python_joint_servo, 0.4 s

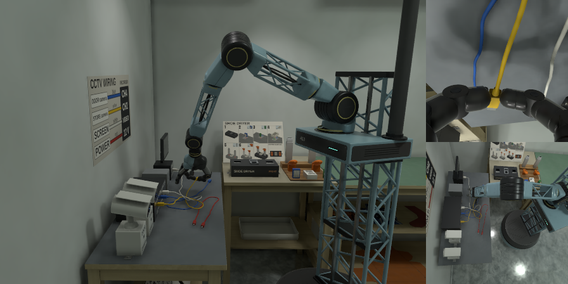R joints 0 60 -34 108 2 17 9, 565 -400 64, -16 -44 -88, 88 -48 9, 9, tips 0 -19 158, 30 94 176, 0 13 160, -30 94 176. Torso joints 608. Camera 1002 1164 611, -31 -93 -21, -95 32 1
arm.servo_j([0.006, 1.049, -0.586, 1.888, 0.030, 0.292, 0.163])
arm.gripper.move(0.009)
arm.move_thumb(0.000, -0.019, 0.158)
arm.move_index(0.030, 0.094, 0.176)
arm.move_middle(0.000, 0.013, 0.160)
arm.move_ring(-0.030, 0.094, 0.176)
torso.move(0.608)

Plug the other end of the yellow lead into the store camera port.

arm.servo_j([-0.101, 0.909, -0.594, 2.061, -0.109, 0.143, 0.019])
arm.gripper.move(0.000)
arm.move_thumb(0.000, -0.009, 0.152)
arm.move_index(0.030, 0.095, 0.176)
arm.move_middle(0.000, -0.003, 0.151)
arm.move_ring(-0.030, 0.095, 0.176)
